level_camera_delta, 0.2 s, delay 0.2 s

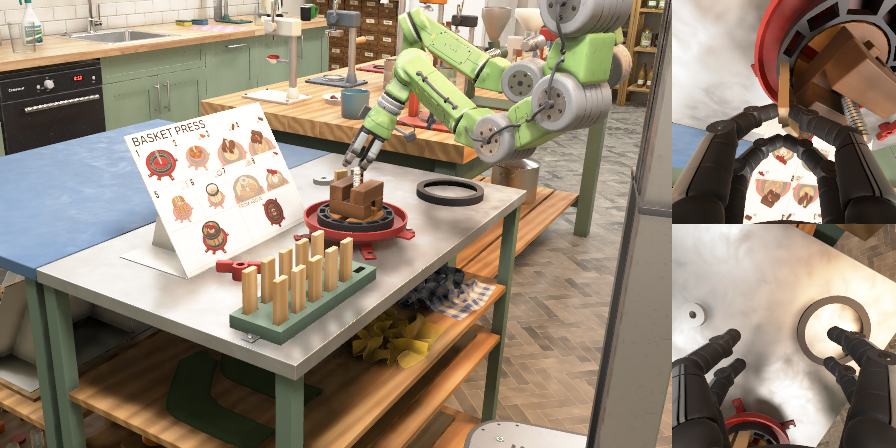R 202 437 1921, 1 98 19, 99 1 -10, 89, tips 19 -52 147, 18 53 147, -18 53 147, -18 -52 147. L 54 483 1659, -47 88 2, -4 0 -100, 6, tips 18 10 146, 18 -12 146, -18 -6 145, -18 5 145. Base. Camera 630, 1 36 93, 100 -2 0

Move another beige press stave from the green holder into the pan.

R500500500t500500500i500500500m500500500r500500500 L500503500500500500494t500492497i500513494m500511494r500488495 B500500500
